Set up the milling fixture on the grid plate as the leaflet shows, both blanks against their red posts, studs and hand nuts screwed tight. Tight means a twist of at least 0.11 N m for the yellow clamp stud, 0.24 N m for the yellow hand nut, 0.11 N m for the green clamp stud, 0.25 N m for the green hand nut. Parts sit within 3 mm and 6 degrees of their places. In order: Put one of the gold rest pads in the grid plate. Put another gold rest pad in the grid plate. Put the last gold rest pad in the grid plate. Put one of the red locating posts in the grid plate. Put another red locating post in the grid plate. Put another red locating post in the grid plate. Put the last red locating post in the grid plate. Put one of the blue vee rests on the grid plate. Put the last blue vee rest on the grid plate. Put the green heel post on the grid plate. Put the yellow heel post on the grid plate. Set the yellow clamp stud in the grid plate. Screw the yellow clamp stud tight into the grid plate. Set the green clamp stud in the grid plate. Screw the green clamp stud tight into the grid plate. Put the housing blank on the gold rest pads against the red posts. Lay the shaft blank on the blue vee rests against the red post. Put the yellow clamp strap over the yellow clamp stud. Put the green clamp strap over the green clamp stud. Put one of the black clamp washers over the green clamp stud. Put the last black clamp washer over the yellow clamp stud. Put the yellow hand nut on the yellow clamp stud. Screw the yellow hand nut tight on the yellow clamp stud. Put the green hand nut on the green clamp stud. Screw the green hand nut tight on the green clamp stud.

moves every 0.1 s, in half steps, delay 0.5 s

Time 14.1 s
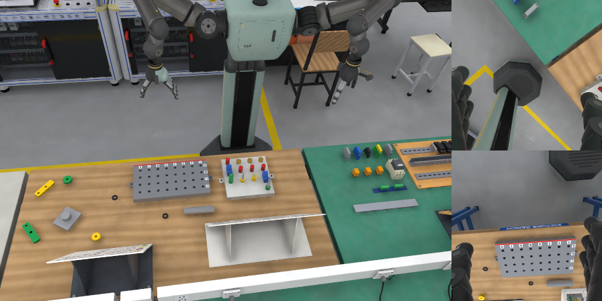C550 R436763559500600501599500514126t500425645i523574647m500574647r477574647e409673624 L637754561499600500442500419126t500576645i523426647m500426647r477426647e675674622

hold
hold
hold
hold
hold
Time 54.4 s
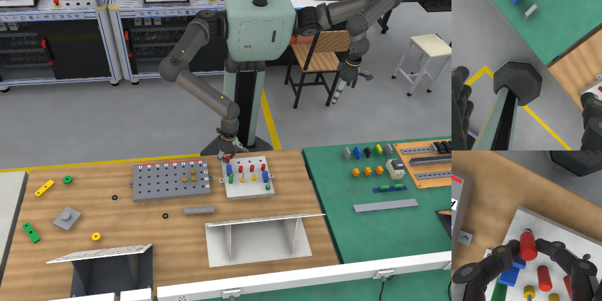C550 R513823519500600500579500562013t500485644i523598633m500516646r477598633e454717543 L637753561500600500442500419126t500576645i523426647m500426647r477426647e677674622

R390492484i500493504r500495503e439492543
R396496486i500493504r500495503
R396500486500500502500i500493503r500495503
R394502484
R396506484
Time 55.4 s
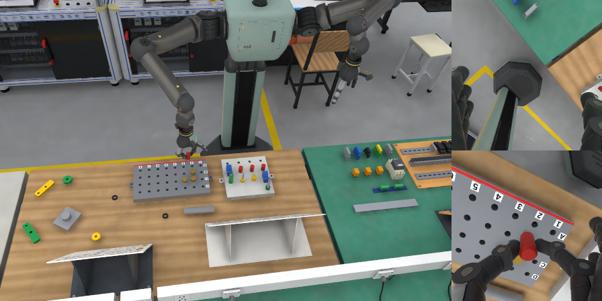C550 R466812512500600501579499562013t500485644i523578645m500516646r477583643e425710562 L637753561500600500442500419126t500576645i523426647m500426647r477426647e677675622

R492526500
hold
hold
hold
hold
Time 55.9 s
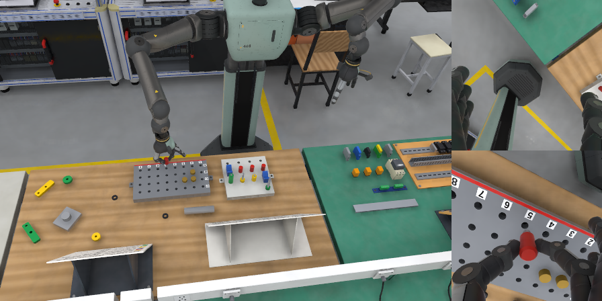C550 R444819509501600501579499562013t500485644i523577645m500516646r477583643e419712568 L637753561500600500442500419126t500576645i523426647m500426647r477426647e677674622

hold
R500500502500500498500
R500504502500500496500
R500506504500500496500
R500508504
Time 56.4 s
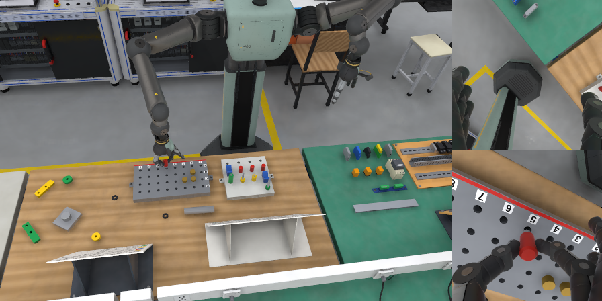C550 R443821509500600501579499562013t500485644i523577645m500516646r477583643e419714568 L637753561500600500442500419126t500576645i523426647m500426647r477426647e677674622

R500510502
R502510502
R502508502
R500508502
R500508502
R500510502
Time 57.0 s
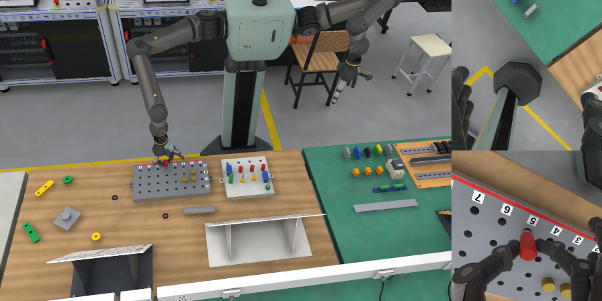C550 R443823509503600501579497562013t500485644i523577645m500516646r477583643e419715568 L637753561500600500442500419126t500576645i523426647m500426647r477426647e677674622

R500508502
hold
hold
Rt500517492m500472485r500499500
Rt500507497m500487495
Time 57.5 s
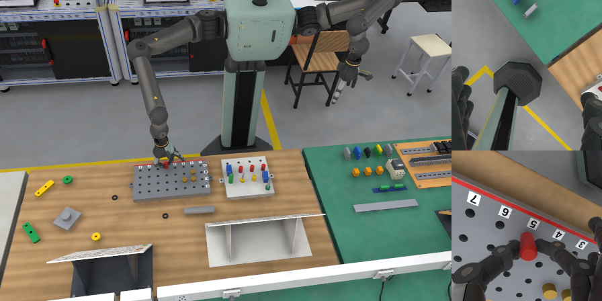C550 R443826509503600501579497562013t500485644i523577645m500516646r477583643e419716568 L637753561500600500442500419126t500576645i523426647m500426647r477426647e677674622

Rt500499500m500500501r500501500
Rm500501500r500501500
hold
Rt500500499m500500499
Rt500497500i500503499m500502500r500502499
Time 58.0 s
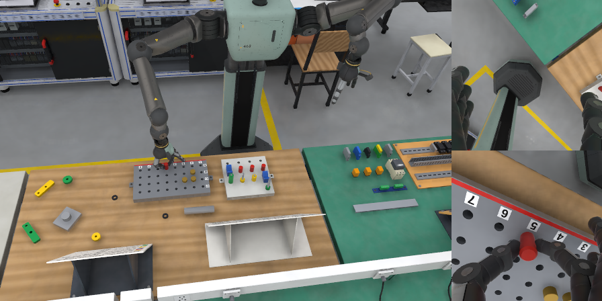C550 R443827509503600501579497562013t500485644i523577645m500516646r477582644e420717567 L637753561500600500442500419126t500576645i523426647m500426647r477426647e677674622

Rt500494500i500508496m500505500r500507496
Rt500493500i500513493m500505500r500513492
Ri500514492m500503500r500512492
Rt500497500i500512492
Ri500510493
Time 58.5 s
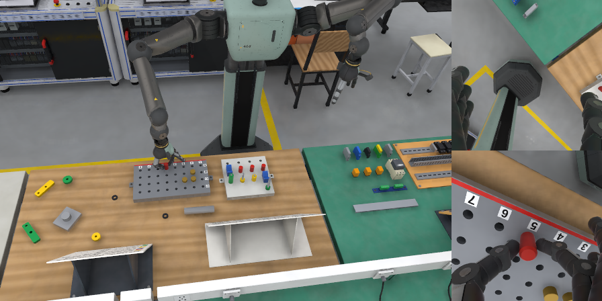C550 R443827509503600501579497562018t500483644i523578645m500518646r477583644e419717567 L637753561500600500442500419126t500576645i523426647m500426647r477426647e677674622

Ri500508494r500505496
Ri500506496r500506495
R500496502i500504497
R500478502r500503497
R502454502
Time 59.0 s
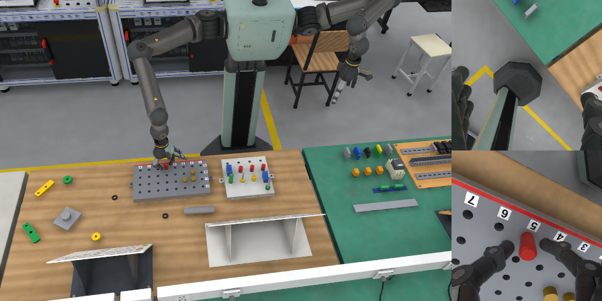C550 R443827509503600501579497562029t500476644i523594635m500523646r477596635e419717567 L637753561500600500442500419126t500576645i523426647m500426647r477426647e677674622

R524444504
R554448505r500503497e510476490
R580464504e522480476
R598480504e533490463
R604490506e541494457
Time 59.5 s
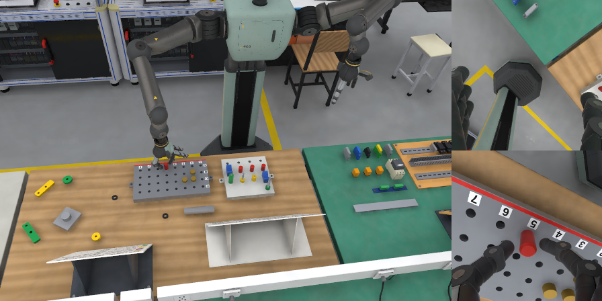C550 R443824509503600501579497562029t500476644i523603629m500523646r477601631e419716568 L637753561500600500442500419126t500576645i523426647m500426647r477426647e677674622

R604492506
R604492506
R602492506
R604492508
R602492508t500499500m500501500e569496455
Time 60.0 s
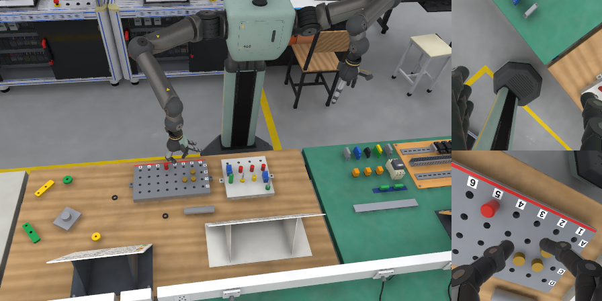C550 R461814509502600501579498562029t500476644i523603629m500523646r477600632e422711565 L637753561500600500442500419126t500576645i523426647m500426647r477426647e677674622

R602494506500498500500
R602496504
R604500506500500500500
R602502506
R600504506
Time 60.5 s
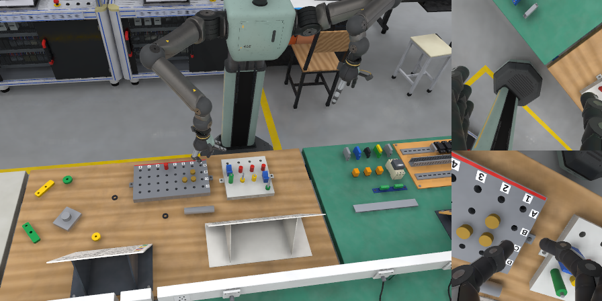C550 R489813510502600501579498562029t500476644i523603629m500523646r477600632e435711553 L637753561500600500442500419126t500576645i523426647m500426647r477426647e677674622

R600504506e591508474
R600504506e592502478
R598506506498500500500t500499500m500501500
R600506506
R600506506
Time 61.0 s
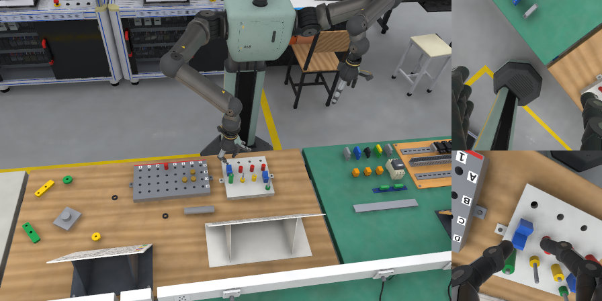C550 R518813511501600501578499562031t500475644i523603629m500524646r477600632e456712542 L637753561500600500442500419126t500576645i523426647m500426647r477426647e677675622

R580512506500498500500
R548520505
R524516504
hold
hold
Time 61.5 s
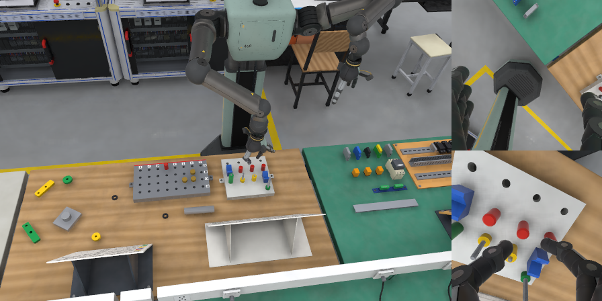C550 R546815511500600500578500562032t500474644i523603629m500524646r477600632e481714537 L637754561500600500442500419126t500576645i523426647m500426647r477426647e677674622

hold
hold
hold
hold
R496500502
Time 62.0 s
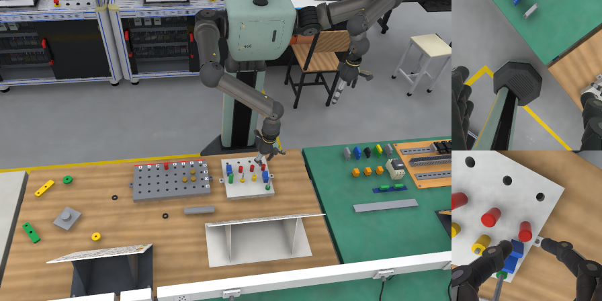C550 R556818512500600500578500563033t500474644i523603629m500525646r477600631e494718537 L637753561500600500442500419126t500576645i523426647m500426647r477426647e677674622

hold
hold
hold
R496520500500502500500
R496540498m500499500r500503498
